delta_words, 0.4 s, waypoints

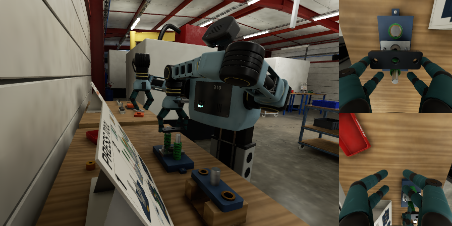R -132 145 854, 0 100 0, 93 0 36, 28, tips 19 -22 130, 19 22 130, -19 22 130, -19 -22 130. L 18 202 713, 0 100 0, -93 0 -36, 92, tips 19 54 131, 19 -55 131, -19 -33 132, -19 33 132. Base. Camera 1220, 1 19 98, 100 -5 0

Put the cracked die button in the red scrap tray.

R right 113 down 17 near 113 tipaway 0 open 1t500500501i500500501m500500501r500500501 L right 51 up 28 near 129 tipaway 0 close 14t500488501i500521501m500500500r500499500 B500500500
